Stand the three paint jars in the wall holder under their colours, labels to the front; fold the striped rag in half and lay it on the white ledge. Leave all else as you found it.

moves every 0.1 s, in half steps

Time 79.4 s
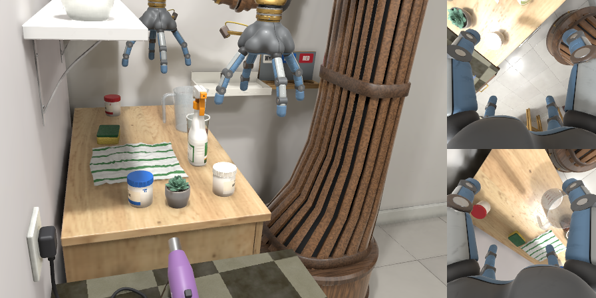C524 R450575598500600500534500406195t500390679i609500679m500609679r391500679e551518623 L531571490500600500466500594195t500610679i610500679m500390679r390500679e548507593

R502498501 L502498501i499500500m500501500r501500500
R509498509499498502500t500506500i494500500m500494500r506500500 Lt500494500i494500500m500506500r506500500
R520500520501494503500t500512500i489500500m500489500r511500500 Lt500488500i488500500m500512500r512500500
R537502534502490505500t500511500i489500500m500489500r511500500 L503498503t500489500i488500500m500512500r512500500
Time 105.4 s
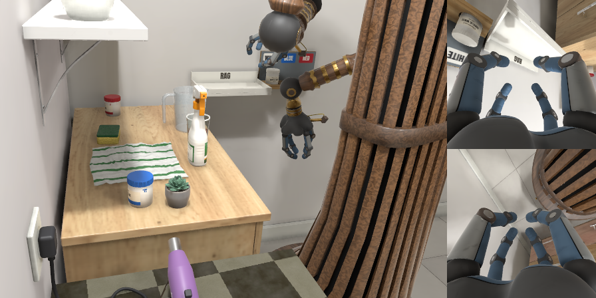C524 R590662619527595513417530454033t500473679i526500679m500526679r474500679e655536594 L543573648449572547511559420073t500547678i547500679m500454679r453500679e542535520

L448486425512464497500e453492464
L444486423510462498500e454490465
L443486422512462499500
L442486419512462499500
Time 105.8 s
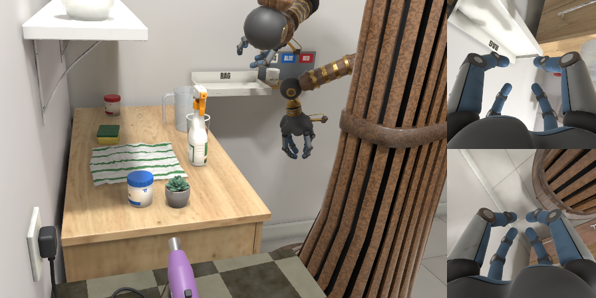C524 R590662619527595513417530454033t500473679i526500679m500526679r474500679e655536594 L532570633441570540530565430073t500547678i547500679m500454679r453500679e532533511

L441488417512462499500
L441490417512462499500e468484453
L439490416513462499500e469482451
L438490413513462499500e475480447
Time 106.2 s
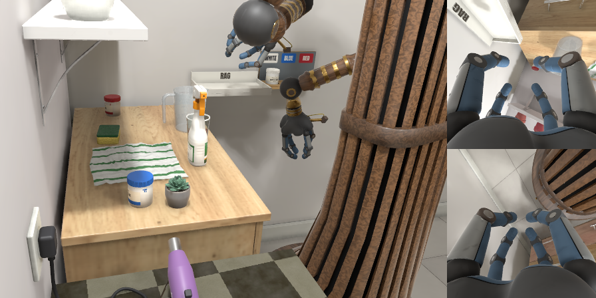C524 R590662619527595513417530454033t500473679i526500679m500526679r474500679e655536594 L517567612431567528550571451073t500547678i547500679m500454679r453500679e525529499

L437492411511462500500e481478444
L436492413513464501500e486478443
L439494412513464501500e489478441
L439494412513462501500e495476441
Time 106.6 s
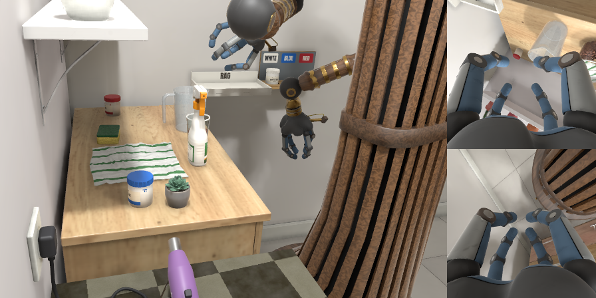C524 R589662619527595513417530454033t500473679i526500679m500526679r474500679e655536594 L503566592426565515561575473073t500547678i547500679m500454679r453500679e521523486

L439494412513462501500e500474441
L439496412513464501500e504474441
L439496410512464503500e509474440
L439494410512464503500e514474443
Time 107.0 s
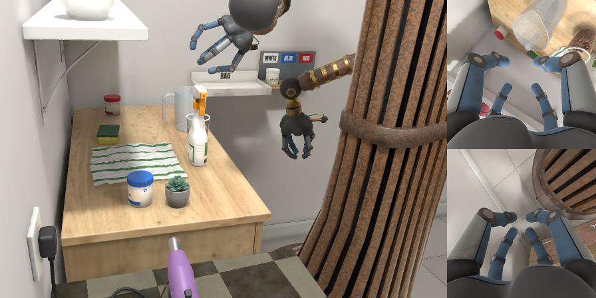C524 R589662619527595513417530454033t500473679i526500679m500526679r474500679e655536594 L489565572423564501564577498073t500547678i547500679m500454679r453500679e521517472

L440496412513462501500e522476446
L442498413513462501500e527478449
L445500412512464503500e530480452
L447502413510464502500e534484458
